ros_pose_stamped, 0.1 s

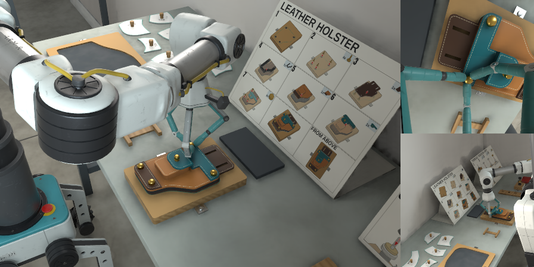R 426 -386 19, -6 -8 -100, -99 14 5, 9, tips 0 -9 165, 12 6 167, -10 5 166. Base. Camera 91 -1044 704, 36 67 -64, 88 -47 0
pose: {position: {x: 0.4259, y: -0.3858, z: 0.0193}, orientation: {x: 0.656, y: -0.753, z: 0.010, w: 0.048}}
gripper: {position: 0.0095}
thumb: {thumb_x: 0.0000, thumb_y: -0.0087, thumb_z: 0.1654}
index: {index_x: 0.0116, index_y: 0.0057, index_z: 0.1669}
middle: {middle_x: -0.0105, middle_y: 0.0055, middle_z: 0.1663}
base: {forward: 0.0000, left: 0.0000, turn_left: 0.000}

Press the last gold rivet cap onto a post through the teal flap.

pose: {position: {x: 0.4260, y: -0.3861, z: 0.0180}, orientation: {x: 0.656, y: -0.753, z: 0.014, w: 0.060}}
gripper: {position: 0.0000}
thumb: {thumb_x: 0.0000, thumb_y: -0.0056, thumb_z: 0.1640}
index: {index_x: 0.0040, index_y: 0.0024, index_z: 0.1635}
middle: {middle_x: -0.0030, middle_y: 0.0019, middle_z: 0.1627}
base: {forward: 0.0000, left: 0.0001, turn_left: 0.000}
